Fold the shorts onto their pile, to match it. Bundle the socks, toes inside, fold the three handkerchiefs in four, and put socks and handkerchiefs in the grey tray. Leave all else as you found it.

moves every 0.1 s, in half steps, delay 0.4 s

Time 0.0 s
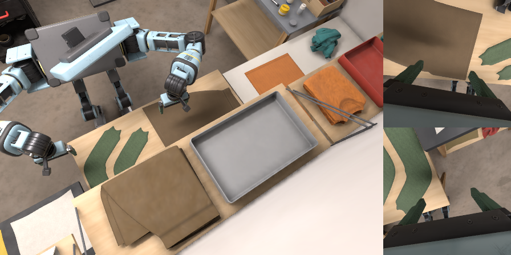C568 R393776311501600499409500458110e322739336 L512772375501600501409501458110e534741444

hold
R503488499497498498500
R507468500493496496500
R513442499489492491500
R517418499483488486500
R520406499479488484500e499464516
R520404499481488485500e502460518
R520406499481486485500e511474509
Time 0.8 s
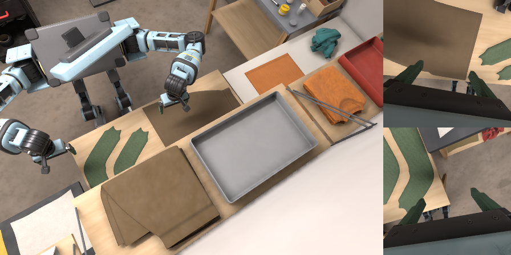C568 R395772311503600496410501456110e322738336 L512772375501600501409501458110e534741444

R520404499479486484500e513482506
R520406499479488484500
R522404500479488484500
R522402500481488485500e521478509
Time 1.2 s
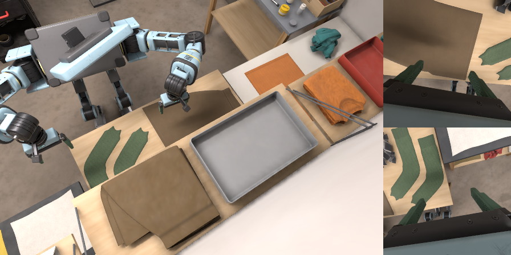C568 R399751311516597482415504447110e323731339 L512772375501600500409501458110e534741444

R522404500481486485500e526478508
R520404499479486484500e520472513
R520404499479488484500e526474512
R521402501479488484500e531476511
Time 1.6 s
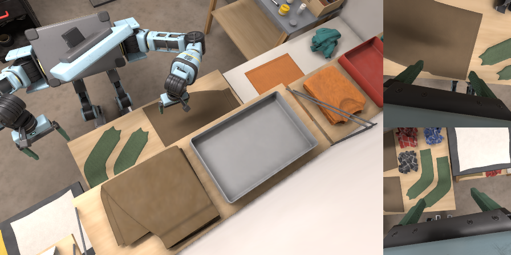C568 R403729311530591470421505438110e325726341 L512772375501600500409501458110e534741444

R522406500481488485500e533474515
R522402500479488484500e538476515
R521400501479488484500e548480515
R518416502483488486500e549484513
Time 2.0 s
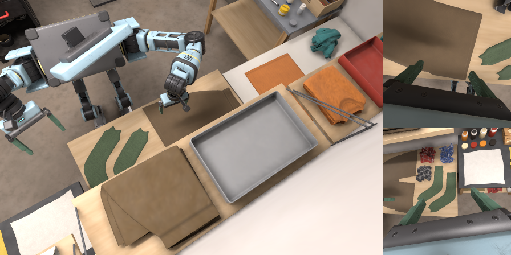C568 R408708311543581461429504430110e331720344 L512772375501600500409501458110e534741444

R514436500486492488500e541488510
R508462498491496492500e526494505
hold
hold
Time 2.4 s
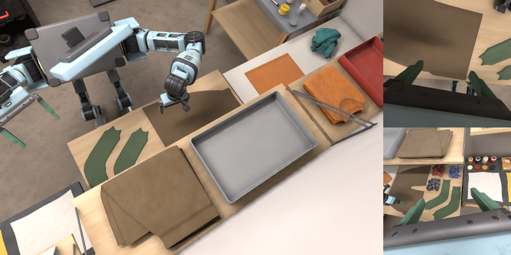C568 R412686312556569455437501423110e341714347 L512772375501600501409501458110e534741444

hold
R500502500
R490518505501496503500
R479536510499490504494
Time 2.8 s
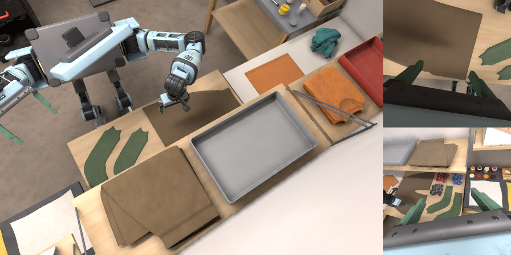C568 R414679312561564454439500421110e347713349 L512772375501600500409501458110e534741444

R466556516501484506500
R457572522503480507496
R454580523503478507500
R451582523503478507495
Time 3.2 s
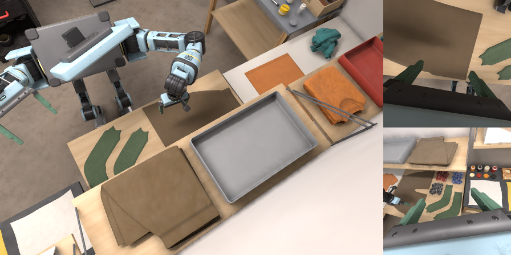C568 R412682313561565455441499419107e345714348 L512772375501600500409501458110e534741444

R451580523503478507500
R453580524502478508496e430560490
R453580524502478508500e423554500
R450580525503478509496e420550510
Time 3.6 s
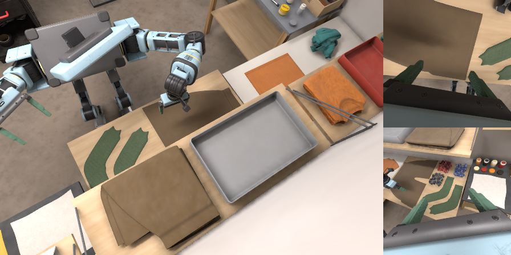C568 R403698317564568464453498412095e334727339 L512772375501600500409501458110e534741444

R450582525505478508500e425552513
R452580526503478507496e434556514
R452578526503476507500e435554519
R451580523502478508496
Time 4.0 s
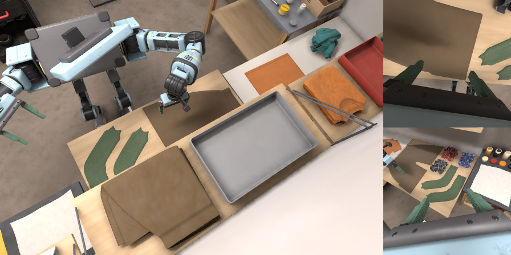C568 R392715322565571475468496405087e319741336 L512772375501600500409501458110e534741444

R451580523502478508500
R451578523503478507496
R451578523503478507500
R450578525502478508495
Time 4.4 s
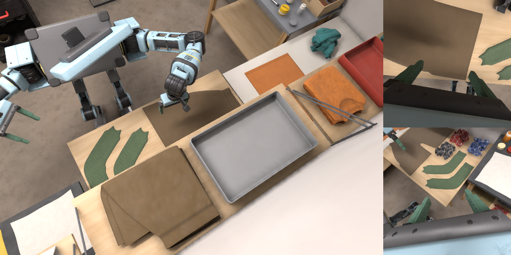C568 R383731327565575485483496402083e303753340 L512772375501600501409501458110e534741444

R450578525502478508500
R449580524503478507496
R449580524503480507500
R450578522502480508496
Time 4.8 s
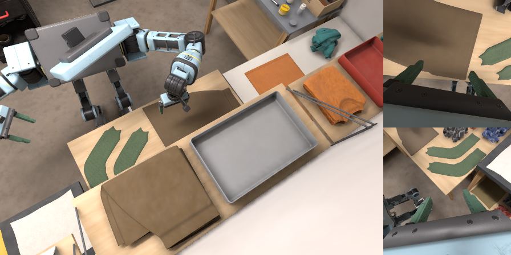C568 R371751333562579498502496400070e288764348 L512772375501600500409501458110e534741444

R451578523502478508500
R451576523501478506500
R459562519501484506500e476476556
R470542514499488504500
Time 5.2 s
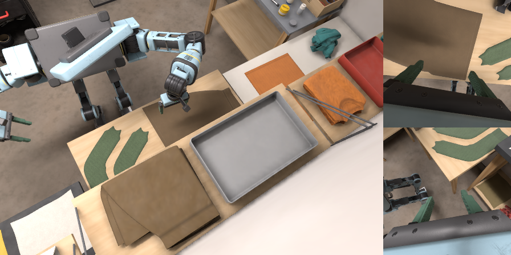C568 R359769338557582509518498402062e274766364 L512772375501600500409501458110e534741444

R486522507
R496508502501498503497
R500500500502500501497
R499500497500500500500
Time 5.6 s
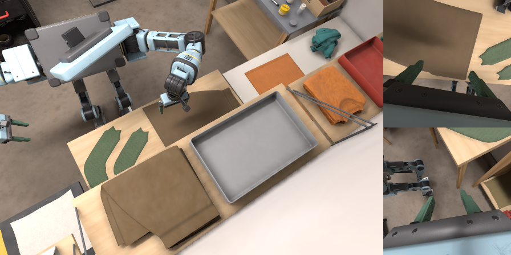C568 R350784342551584517531500405062e266759380 L512772375501600500409501458110e534741444

hold
R500500500
hold
hold
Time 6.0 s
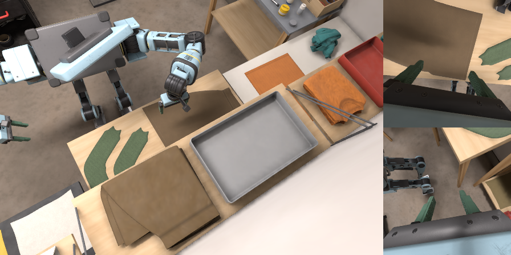C568 R349786342550585518533500406059e265759382 L512772375501600500409501458110e534741444

R511500498502508501500 L498502499498500499500
R523500494501516503500 L497506501497500498493
R535502490501522503500 L496510499494500498500
R544500488501528503500 L496510499492500497491
R546500487502532504500 L496512499492500497500
R546502487501532503497 L493512500492500497495
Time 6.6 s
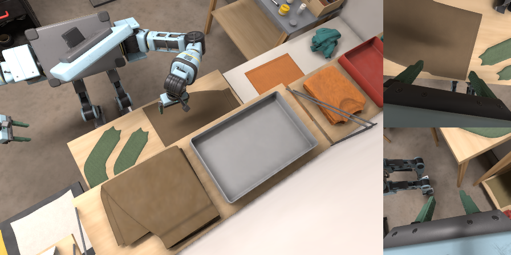C568 R350786342550585516529501404059e265759381 L512772375501600500409501458110e534741444

R548502486501532503500 L493512500492500497500
R546502487501532506500 L493512500492500497495
R545502486501532506500 L496512499493500496500
R546502487502532504500e541522445 L494512498492500497495
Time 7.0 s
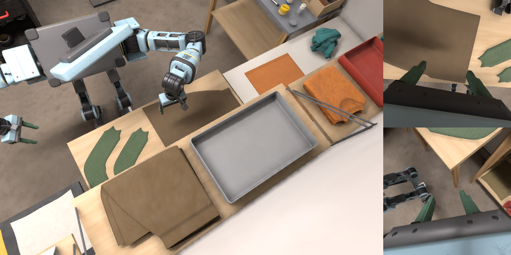C568 R360786339550586506508502400058e268763374 L510775375503600494409501458092e535743447

R546502487502532504500 L493512500492500497500
R546500487501532503500 L494512501492500497495
R545502486501532503500 L496512499492500497500
R544502488502532504497 L493512500492502497495
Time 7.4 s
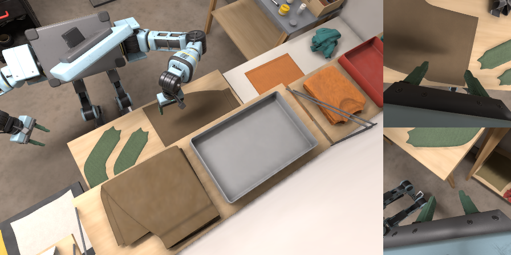C568 R370786336548588495483503401056e276769362 L509777375506599488409501458082e536744449

R545500489501532506500 L493512500493500496500
R545502489499532504500 L494510498492500497495
R544502488501532503500 L494512498492500497500e504512505
R544502488502532504500 L494512501492500497495e503516502
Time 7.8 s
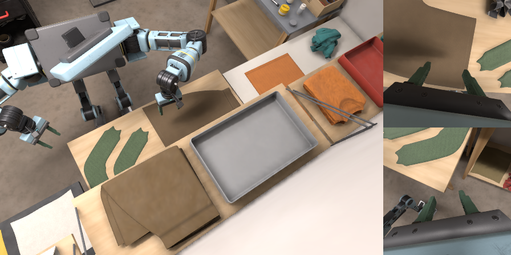C568 R380787334543589485460504408056e287773350 L508780375508598482409500458072e537745451

R544502488502532504500 L494512501492500497500e505514508
R544502488501532503500e564480472 L493512500492500497495
R544500488499532504500e554466476 L493510500492500497500
R543500490501532506497e559462479 L496510499492500497495
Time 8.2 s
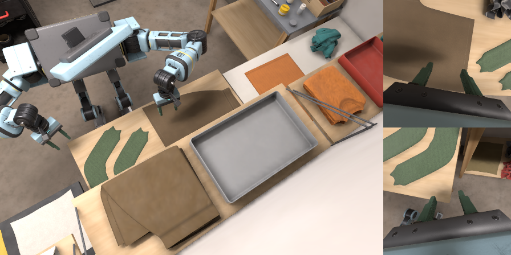C568 R390787331535590476438503421053e301774340 L506783375511597477409500458062e537747452

R544500491502532504500e557464482 L494512498492500497500
R543500490501530503500e549464487 L494512498493500496500
R532502492501524503500e543468492 L494508501495502497500
R522500495501516503500e529478495 L497506501496500499500
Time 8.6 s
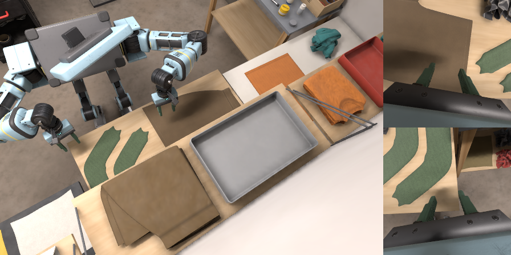C568 R400787329525592469421501439053e315770333 L505785375513595471409500458052e538750454

R511500498500510500500e516488498
R504500498 L500502500500500500497
L500500500500502500497
hold
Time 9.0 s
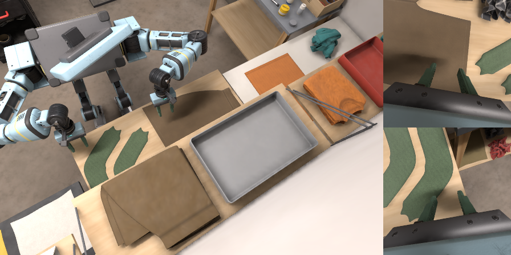C568 R408788327516593466410500457050e327762330 L504787374515593466409500459052e538750455

hold
hold
B501501500
B502503501
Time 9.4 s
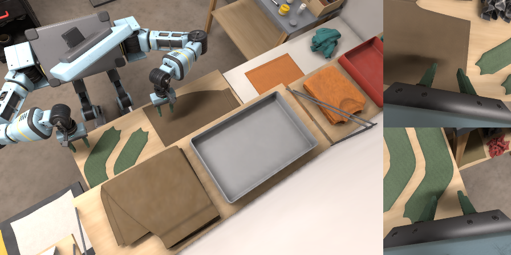C568 R409787326515593466409500459050e329761330 L504788374515593466409500459049e538751455

L500500500 B505507502
R502500501 B508512503
B511516503
B513519504
B516522505
